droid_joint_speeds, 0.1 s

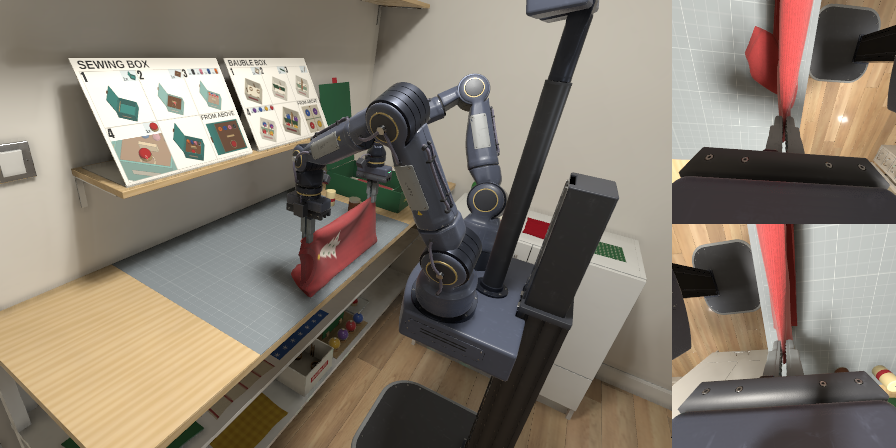R joints 2 25 17 104 -29 63 -59, 429 -169 176, -5 0 -100, 100 -2 -5, 6. L joints 0 23 8 103 -26 62 -69, 436 209 177, -4 1 -100, -100 2 4, 4. Torso joints 556. Base. Camera -66 980 684, 43 -79 -45, -85 -52 9

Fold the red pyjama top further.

[0.02, 0.23, -0.03, -0.27, 0.01, 0.12, -0.08, 0.93, 0.00, 0.21, -0.01, -0.27, 0.02, 0.13, -0.04, 0.99, 0.000, 0.000, 0.000, 0.00]
